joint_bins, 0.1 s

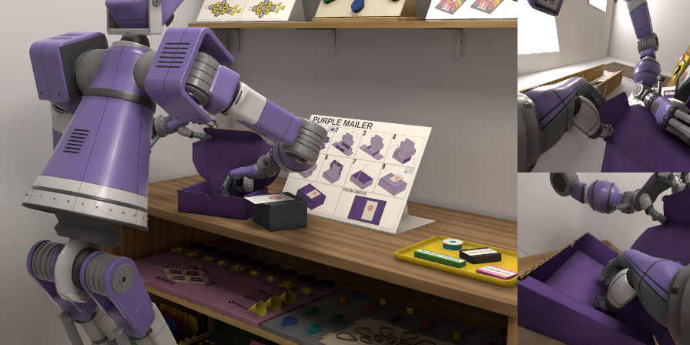R joints 76 33 -77 78 117 -49 -75, 471 -7 24, -3 30 -95, -4 95 30, 31, tips 15 24 124, 24 70 125, 7 70 125, -10 40 66. L joints 32 22 1 103 113 -63 -103, 493 92 224, 61 -71 -35, 24 60 -77, 33, tips 14 -22 125, 24 -71 125, 6 -69 125, -10 -40 66. Torso joints 466. Base. Camera -1251 -1174 524, 83 52 -19, 53 -85 0

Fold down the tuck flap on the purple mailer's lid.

128 128 128 128 128 128 128 115 128 128 128 128 128 128 128 128 128 128 128 128 126 124 131 126 130 123 110 65 130 125 127 127 128 128 128 130 127 128 128 127 128 128 128 128
